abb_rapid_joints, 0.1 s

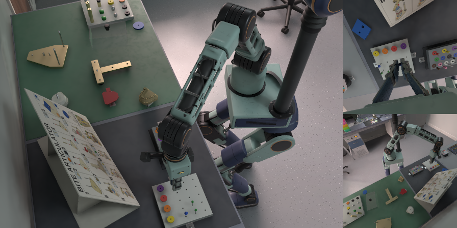R joints -55 29 5 82 -2 68 42, 320 462 86, 0 1 -100, 30 -95 -1, 9. Torso joints 239. Base. Camera 325 976 1138, 0 -60 -80, -100 1 -1
MoveAbsJ [-54.5,29.0,4.7,82.4,-2.3,68.3,42.1], vmax, fine, tool0;
g_MoveTo 9.1;
Set_torso [238.5];
Set_base [0.0,0.0,0.0];

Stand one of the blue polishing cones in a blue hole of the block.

MoveAbsJ [-52.9,25.1,4.7,83.0,-1.9,71.7,40.3], vmax, fine, tool0;
g_MoveTo 6.7;
Set_base [-0.1,-0.1,0.0];
